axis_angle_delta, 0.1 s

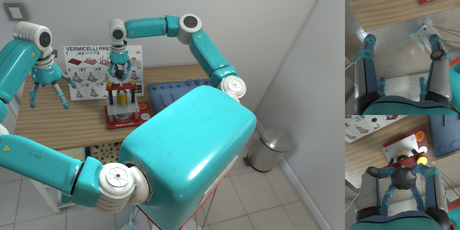R 516 -122 301, 0 0 -100, -99 17 0, 47, tips 0 -29 122, 31 0 122, 0 31 122, -29 0 122. L 449 207 410, 0 0 -100, 0 -100 0, 126, tips 0 73 123, 73 0 123, 0 -73 123, -73 0 123. Base. Camera -186 401 973, 39 -56 -73, -73 -67 12

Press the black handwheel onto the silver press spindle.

right position: 0.0 0.0 -1.0; rotation: -0.49 0.85 0.18 0.1; gripper: 3.2; thumb: 0.0 2.8 -1.4; index: -4.3 0.4 -2.9; middle: 0.3 -4.4 -3.0; ring: 3.9 0.4 -2.4
left position: 0.0 0.0 0.0
base: 0.0 0.0 0.0
